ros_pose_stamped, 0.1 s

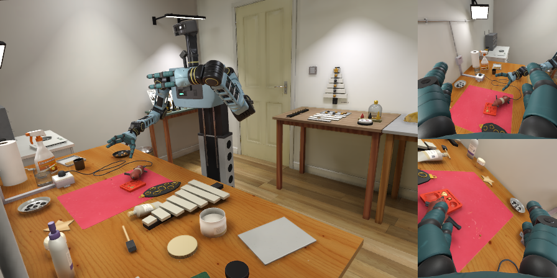R 483 -202 157, 88 36 -31, 47 -73 49, 112, tips 19 -66 131, 19 66 131, -19 66 131, -19 -66 131. L 529 227 512, 13 -99 -7, -99 -12 -3, 112, tips 19 66 131, 19 -66 131, -19 -66 131, -19 66 131. Base. Camera 1234 954 568, -77 -57 -29, -58 81 -7
right_pose: {position: {x: 0.4826, y: -0.2021, z: 0.1575}, orientation: {x: 0.722, y: 0.363, z: 0.587, w: 0.046}}
right_gripper: {position: 0.1117}
right_thumb: {thumb_x: 0.0186, thumb_y: -0.0660, thumb_z: 0.1311}
right_index: {index_x: 0.0186, index_y: 0.0658, index_z: 0.1312}
right_middle: {middle_x: -0.0186, middle_y: 0.0659, middle_z: 0.1312}
right_ring: {ring_x: -0.0186, ring_y: -0.0660, ring_z: 0.1311}
left_pose: {position: {x: 0.5286, y: 0.2274, z: 0.5119}, orientation: {x: 0.543, y: -0.490, z: 0.517, w: 0.444}}
left_gripper: {position: 0.1117}
left_thumb: {thumb_x: 0.0186, thumb_y: 0.0661, thumb_z: 0.1310}
left_index: {index_x: 0.0186, index_y: -0.0662, index_z: 0.1310}
left_middle: {middle_x: -0.0186, middle_y: -0.0662, middle_z: 0.1310}
left_ring: {ring_x: -0.0186, ring_y: 0.0662, ring_z: 0.1310}
base: {forward: 0.0000, left: 0.0000, turn_left: 0.000}

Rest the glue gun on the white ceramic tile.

right_pose: {position: {x: 0.4634, y: -0.1694, z: 0.1399}, orientation: {x: 0.809, y: 0.321, z: 0.489, w: -0.059}}
right_thumb: {thumb_x: 0.0186, thumb_y: -0.0658, thumb_z: 0.1312}
right_index: {index_x: 0.0186, index_y: 0.0657, index_z: 0.1312}
right_middle: {middle_x: -0.0186, middle_y: 0.0657, middle_z: 0.1312}
right_ring: {ring_x: -0.0186, ring_y: -0.0657, ring_z: 0.1312}
left_pose: {position: {x: 0.5289, y: 0.2276, z: 0.5118}, orientation: {x: 0.542, y: -0.490, z: 0.518, w: 0.444}}
